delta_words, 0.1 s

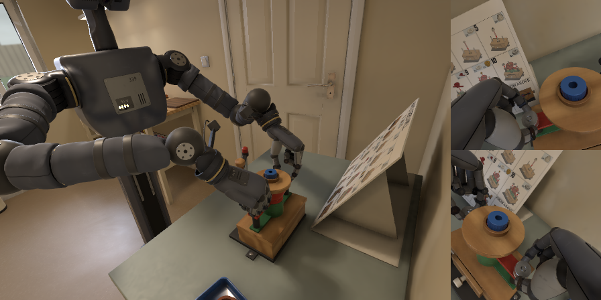R 23 345 397, 8 97 25, 95 0 -31, 9, tips 14 30 124, 16 65 126, 7 44 64, -10 41 57, -21 40 52. L 123 343 515, -15 97 -22, -83 0 56, 9, tips 15 -31 124, 18 -66 125, 6 -44 66, -10 -40 58, -21 -40 53. Camera 483, -6 43 90, 99 13 0

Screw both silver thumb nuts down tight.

R right 0 cw 2 close 9t505527490i504472489m500501498r500500500l500501499 L up 1 near 1 cw 2 close 9t503475490i501524491m500499498r500499499l500499498
